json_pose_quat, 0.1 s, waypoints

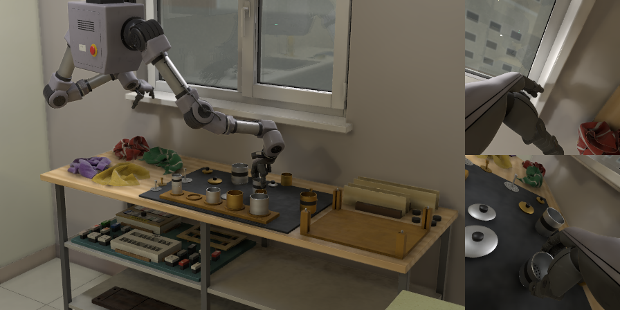R 435 -417 61, 0 -1 -100, 35 94 -1, 48, tips 15 15 124, 23 79 125, 5 79 125, -11 40 62, -27 38 56. L 380 337 285, 21 55 -81, -94 -10 -31, 96, tips 15 12 123, 26 -105 124, 5 -106 125, -16 -106 122, -40 -102 103. Base. Camera -1397 -2357 970, 63 72 -28, 76 -65 1
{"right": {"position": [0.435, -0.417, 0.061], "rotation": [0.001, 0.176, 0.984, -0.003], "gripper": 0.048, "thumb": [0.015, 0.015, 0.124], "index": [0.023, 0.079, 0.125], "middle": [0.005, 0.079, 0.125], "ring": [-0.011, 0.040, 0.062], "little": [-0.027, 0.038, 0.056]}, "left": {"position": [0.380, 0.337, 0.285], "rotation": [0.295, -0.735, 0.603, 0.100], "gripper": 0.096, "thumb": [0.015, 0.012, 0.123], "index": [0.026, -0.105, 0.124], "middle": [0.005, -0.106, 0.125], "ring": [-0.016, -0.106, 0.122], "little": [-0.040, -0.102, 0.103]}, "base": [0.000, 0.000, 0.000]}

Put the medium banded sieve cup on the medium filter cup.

{"right": {"position": [0.422, -0.417, 0.076], "rotation": [-0.003, 0.177, 0.984, 0.001], "gripper": 0.034, "thumb": [0.017, 0.039, 0.119], "index": [0.022, 0.066, 0.123], "middle": [0.005, 0.066, 0.122], "ring": [-0.011, 0.040, 0.061], "little": [-0.027, 0.038, 0.054]}, "left": {"position": [0.380, 0.337, 0.286]}}
